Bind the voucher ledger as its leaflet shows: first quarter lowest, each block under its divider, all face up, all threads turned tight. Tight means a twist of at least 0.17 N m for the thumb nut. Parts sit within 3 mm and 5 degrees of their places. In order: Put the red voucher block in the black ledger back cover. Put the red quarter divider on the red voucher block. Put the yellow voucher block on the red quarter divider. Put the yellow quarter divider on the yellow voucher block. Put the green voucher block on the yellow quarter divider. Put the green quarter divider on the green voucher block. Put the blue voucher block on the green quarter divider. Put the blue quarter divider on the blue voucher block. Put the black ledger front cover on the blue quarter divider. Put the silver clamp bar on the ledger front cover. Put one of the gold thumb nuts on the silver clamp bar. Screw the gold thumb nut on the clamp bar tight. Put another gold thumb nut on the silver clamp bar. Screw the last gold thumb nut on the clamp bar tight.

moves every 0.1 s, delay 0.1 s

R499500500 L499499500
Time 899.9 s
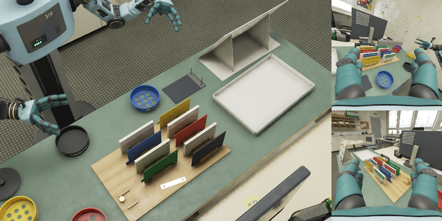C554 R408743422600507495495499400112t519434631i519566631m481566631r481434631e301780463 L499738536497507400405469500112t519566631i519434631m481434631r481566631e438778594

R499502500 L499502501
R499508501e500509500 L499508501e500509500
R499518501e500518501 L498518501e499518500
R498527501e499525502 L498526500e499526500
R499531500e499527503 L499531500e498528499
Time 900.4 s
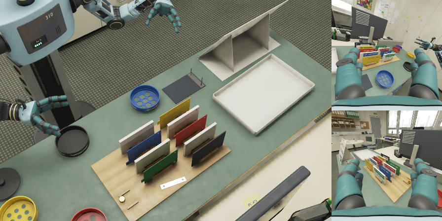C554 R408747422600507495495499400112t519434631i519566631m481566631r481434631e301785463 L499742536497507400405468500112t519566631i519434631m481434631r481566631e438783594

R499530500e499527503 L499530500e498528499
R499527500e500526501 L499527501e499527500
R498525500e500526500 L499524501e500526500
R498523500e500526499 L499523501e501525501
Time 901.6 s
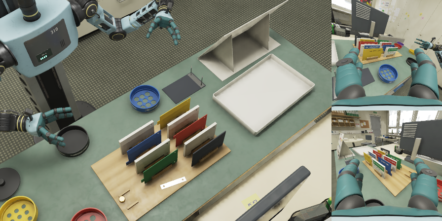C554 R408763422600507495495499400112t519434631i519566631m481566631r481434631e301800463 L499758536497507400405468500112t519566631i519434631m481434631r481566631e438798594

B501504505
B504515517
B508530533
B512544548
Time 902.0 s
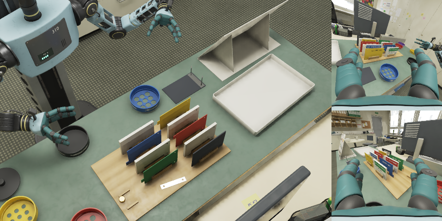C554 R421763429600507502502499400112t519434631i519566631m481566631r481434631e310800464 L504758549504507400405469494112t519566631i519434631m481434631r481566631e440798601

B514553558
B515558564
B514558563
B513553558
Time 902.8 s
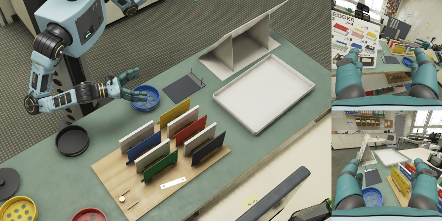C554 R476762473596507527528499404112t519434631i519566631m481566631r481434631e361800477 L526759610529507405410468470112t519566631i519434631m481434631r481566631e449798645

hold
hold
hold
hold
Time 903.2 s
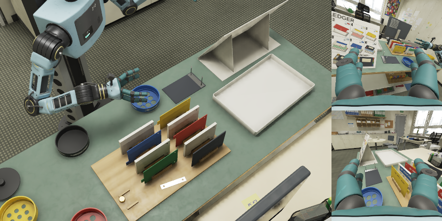C554 R476763472596507527527499404112t519434631i519566631m481566631r481434631e361800476 L525758609529507405410468470112t519566631i519434631m481434631r481566631e449798644

hold
hold
hold
Lt500503499i500497499m500497499r500503499
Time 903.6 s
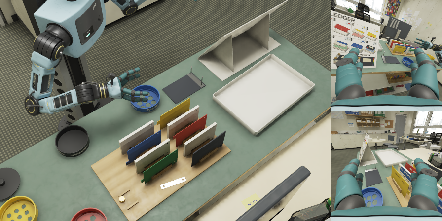C554 R476763472596507527527499404112t519434631i519566631m481566631r481434631e361800476 L525758609529507405410469470112t519566631i519434631m481434631r481566631e449798645

Lt500512494i500488494m500488494r500512494
Lt500521487i500478487m500478487r500522487
Lt500523484i500476484m500476484r500524484
Lt500517487i500482486m500482486r500518486
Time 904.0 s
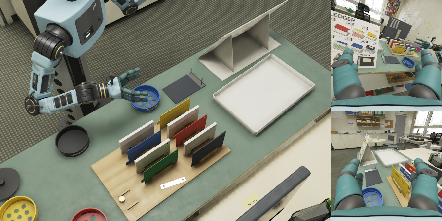C554 R476763472596507527527499404112t519434631i519566631m481566631r481434631e361800476 L525758609529507405410468470112t519586620i519416621m481416621r481584621e449798645

Lt500509493
hold
Li500497498m500497498
R499499500t500503500i500497500m500497500r500503500 L499499499t500496503i500504503m500504503r500496503
R500488499504498498500t500512500i500488500m500488500r500512500 L504500489500501507500t500486509i500513509m500513509r500487509
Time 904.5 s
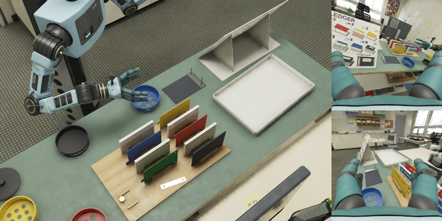C554 R476763472596507527527499404112t519435631i519565631m481565631r481435631e361800476 L525758609529507405410468470112t519594614i519407614m481407614r481590616e449798644

R502472497509495495500 L512501475500503516500i500512507m500512507r500487508
R504451495516491492500t500511500i500489500m500489500r500511500 L520504454501505530500t500488508i500511506m500511506r500488507
R503434493520488490500t500511499i500490499m500490499r500510499 L525506438503505541500t500488508i500510506m500510506r500491505
R500423492523487489500t500511500i500489500m500489500r500511500 L523508427506504549500t500492506r500494504
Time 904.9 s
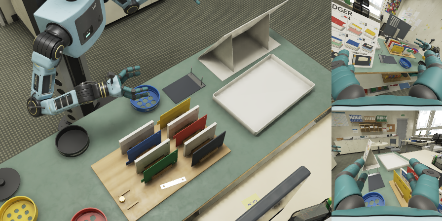C554 R477752471594498534534508406089t519448631i519553631m481553631r481447632e369799471 L529759599523513404418450474112t519579623i519420622m481420622r481578624e456794647

R495418492523486489500t500511500i500489500m500489500r500511500 L519510424510501553500t500493504r500495503e549467504
R489417493523485489500t500512500i500488500m500488500r500512500 L513512426515498553500t500496502i500505503m500505503r500495503e552465496
R484417493522485490500t500512500i500489500m500489500r500511500 L508512430519496552500t500495502e553465485
R479417493521485490500t500512500i500489500m500489500r500511500 L503512434523493549500t500492503i500510504m500510504r500490504e552465475
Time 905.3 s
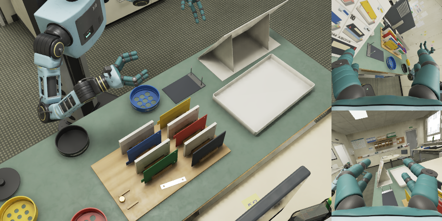C554 R475724469586477546551527418061t519463631i519540631m481540631r481460631e383795460 L535763573505535406460415466112t519571629i519427627m481427627r481571628e474783646

R476418494520485490500t500512500i500488500m500488500r500512500 L499512437527490547500t500499501i500502501m500502501r500499501e550467462
R472420495520485491500t500511500i500488500m500488500r500512500 L495512437532486543500t500503499r500501500e548467450
R469422495520484491500t500505500i500489500m500489500r500511500 L492513435537484539500
R466423494520484492500t500503500i500494500m500494500r500506500 L489516433543481532500t500502499
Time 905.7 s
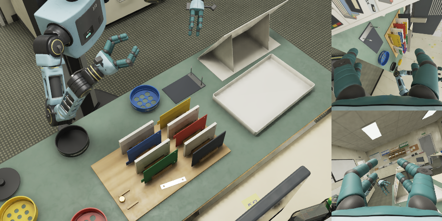C554 R466693467572455552569539439031t519478631i519525631m481525631r481475632e393786452 L534769549485565426517428433112t519570629i519431629m481431629r481569629e490772631

R463424494519484492500t500503499i500497499m500497499r500503499 L486521431548478524500
R460425494519484493500t500507498i500492497m500492497r500508497 L485529433551476512500
R457427493519483493500t500501500i500499500m500499500r500501500 L486536437552475500500e507455410
R454428492520482493500t500498501 L490538449546478490500
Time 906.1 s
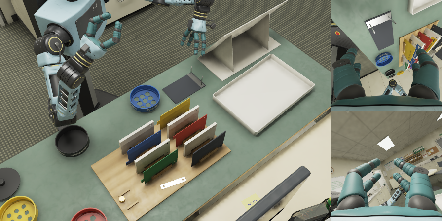C554 R453668465558438553582544462021t519482630i519519630m481519630r481481630e400774445 L530780527482593468548480415112t519570629i519430629m481430629r481570629e498758602

R453430492521482494500i500502501m500502501r500498501 L496534463537483484500
R452431491522481495500 L499523479523490486500
R451432490523480496500 L500511491511495491500
R450434485525479497500
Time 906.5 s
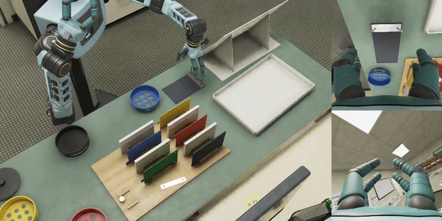C554 R439647461545425549589545488026t519479631i519521631m481521631r481479631e400761440 L529789518497600499559501419112t519570629i519430629m481430629r481570629e494750584

R451436480527478498500 L500501501
R454439471531476500500 L499500501500500499500
R458443463535474502500
R468453456537475504500
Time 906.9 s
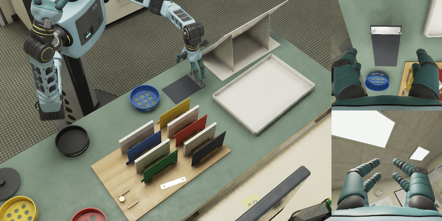C554 R422623452532410530586541531026t519479631i519521631m481521631r481479631e390747435 L529790518500600500560500420112t519570629i519430629m481430629r481570629e494750584

R480464453537477505500
R492477456532481506500
R500488461527485506500
R505496465523488506500
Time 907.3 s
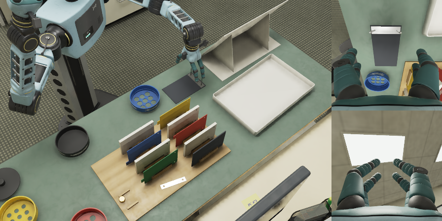C554 R417612437533406503572527564026t519479631i519521631m481521631r481479631e371735436 L529790518500600500560500420112t519570629i519430629m481430629r481570629e494750584

R508501467521490506500
R512505467521490507500
R517508466522490508500
R525514462525488510500
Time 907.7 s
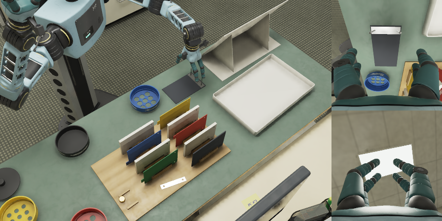C554 R419613426539409487563516576026t519479631i519521631m481521631r481479631e365732438 L529790518500600500560500420112t519570629i519430629m481430629r481570629e494750584

R534521456529486512500
R542531454532485514500
R548539454534485515500
R550546457534485516500
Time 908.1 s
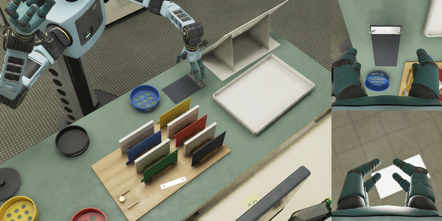C554 R432622408555425464547491588026t519479631i519521631m481521631r481479631e366730438 L529790518500600500560500420112t519570629i519430629m481430629r481570629e494750584

R552550461533486516500
R551555466533487516500
R550559470532488516500
R548563475532489516500
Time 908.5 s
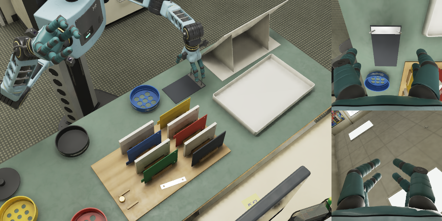C554 R450641394573453450536464586026t519479631i519521631m481521631r481479631e369730437 L529790518500600500560500420112t519570629i519430629m481430629r481570629e494750584

R545565478531490516500
R542568482531491516500
R539569485531491515500e510498499
R536572489531492515500
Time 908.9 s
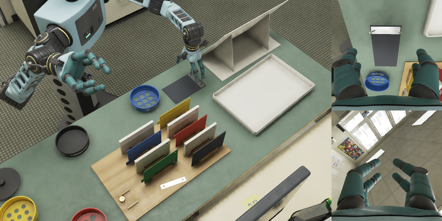C554 R465665386584485448535441573026t519479631i519521631m481521631r481479631e373730436 L529790518500600500560500420112t519570629i519430629m481430629r481570629e494751584

R533573492532493515500
R530575496532494515500
R527576499532495515500
R523578502533496515500
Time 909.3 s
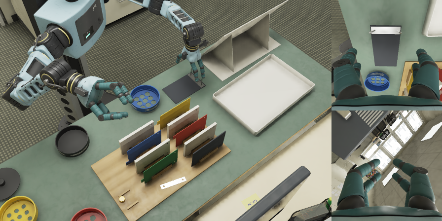C554 R475687384588514454540425553026t519479631i519521631m481521631r481479631e376731436 L529790518500600500560500420112t519570629i519430629m481430629r481570629e494751584

R520579504533497515500
R516579508534498515500
R513579511535499516500e513503500
R508580513537500516500
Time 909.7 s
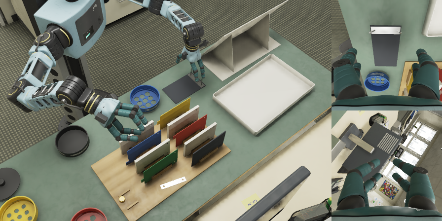C554 R482715385584544468551417522026t519479631i519521631m481521631r481479631e380733435 L529790518500600500560500420112t519570629i519430629m481430629r481570629e494751584

R504579515538502516500
R500579518540504516500
R497579520541506517500
R493579522544509518500
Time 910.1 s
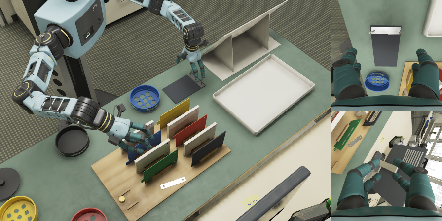C554 R483743390574567492565426484026t519479631i519521631m481521631r481479631e384735435 L529790518500600500560500420112t519570629i519430629m481430629r481570629e494751584

R489578523546512518500
R486574524549515518500
R483569522549519518500
R484556518544519516500e516516501
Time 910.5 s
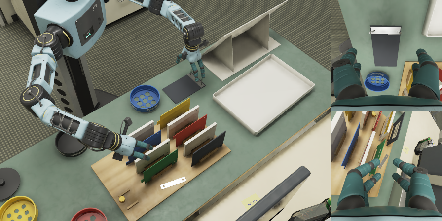C554 R480770398561576523571461441026t519479631i519521631m481521631r481479631e389741435 L529790518500600500560500420112t519570629i519430629m481430629r481570629e494751584

R486541513536517513500e512512502
R491524508523512508500
R495512505
R498504502504502502500
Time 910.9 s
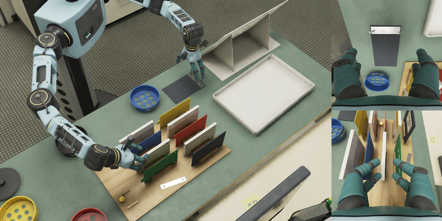C554 R476784403557571542561498421026t519479631i519521631m481521631r481479631e391745435 L529790517500600500560500420112t519570629i519430629m481430629r481570629e494751584

hold
hold
hold
hold
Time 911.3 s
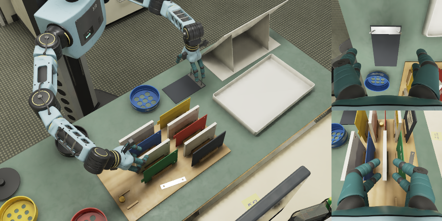C554 R476785403556570543560501420026t519479631i519521631m481521631r481479631e392745435 L529790518500600500560500420112t519570629i519430629m481430629r481570629e494751584

hold
hold
R499498503 L499499502
R498498504 L498499503
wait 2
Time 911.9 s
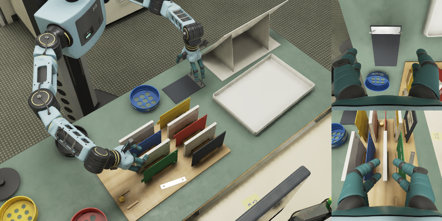C554 R476785403556571543560501420026t519479631i519521631m481521631r481479631e391745435 L529790518500600500560500420112t519570629i519430629m481430629r481570629e494751585

R499498502
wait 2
R497505502
R495512502
R494521502
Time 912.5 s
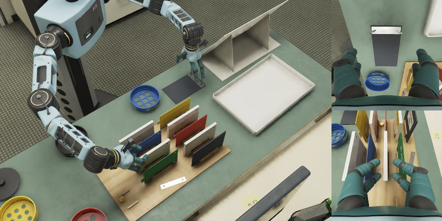C554 R475785403556570543560501420026t519479631i519521631m481521631r481479631e390745435 L529790518500600500560500420112t519570629i519430629m481430629r481570629e494751585

R495525502t500506500i500495500m500495500r500505500
R497524502
R499519502t500506500i500495500m500495500r500505500
R499512502t500506500i500495500m500495500r500505500
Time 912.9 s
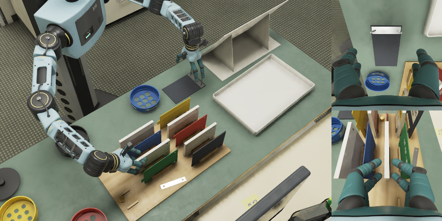C554 R474794403556570543560501420017t519484631i519517631m481517631r481483631e390748435 L529790518500600500560500420112t519570629i519430629m481430629r481570629e494751585

Rt500506500i500495500m500495500r500505500 L499499501i500499500m500499500
Rt500506500i500495500m500495500r500505500 L495495494497501497500
Rt500501500i500495500m500495500r500505500 L490490486493503494500
Ri500501500m500501500r500505500 L484485475488505491500
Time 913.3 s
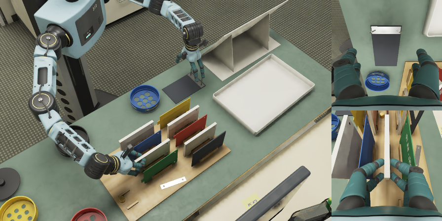C554 R474796404556570543560501420008t519489632i519513631m481513631r481488631e390749435 L528789517501600498559498419112t519570629i519429629m481429629r481570629e494751585

Rt500507497i500491497m500491497r500507497 L480481468484507489500
Rt500519491i500475487m500475487r500523487 L477479463482507488500
R499498502t500527483i500462473m500462473r500535474 L476478461481508487500
R499491502t500529481i500459468m500459468r500538470 L475478461481508487500
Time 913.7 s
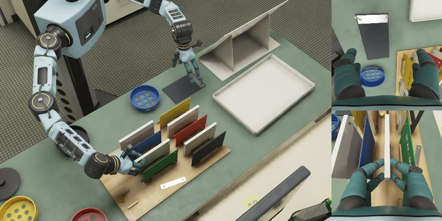C554 R474796404556570543560501420004t519491631i519512631m481512631r481491630e390749435 L521782503515596478550473418112t519570629i519429629m481429629r481570629e495753587

R499481502t500528482m500460469 L476477461481508486500
R500463502i500460469 L476477461480508486500
R500447503 L476477461480508486500
R502435509503501500500 L476478461480508487500
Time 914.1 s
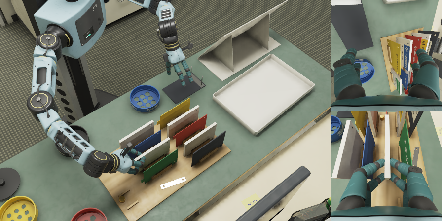C554 R474786404556571543560500420004t519492630i519512631m481511631r481491630e389746435 L513774489527585455536448423112t519570629i519429629m481429629r481570629e494754586

R504433519507504501500 L476478461481507487500
R510444537515508502500e490487499 L477478461481507487500
R515459554522511504500e485492499 L476478460481508486500e492508487
R520472567527514505500 L477478460480508486500
